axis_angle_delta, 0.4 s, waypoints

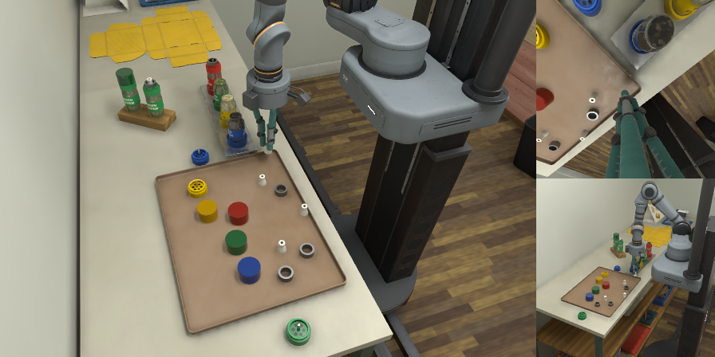R 341 -51 74, 0 0 -100, 1 -100 0, 12. Base. Camera 588 718 766, -21 -67 -71, -95 31 0

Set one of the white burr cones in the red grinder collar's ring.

position: 1.0 -6.6 7.0; rotation: -0.79 -0.27 -0.55 0.3; gripper: 0.0
base: 0.0 0.0 0.0
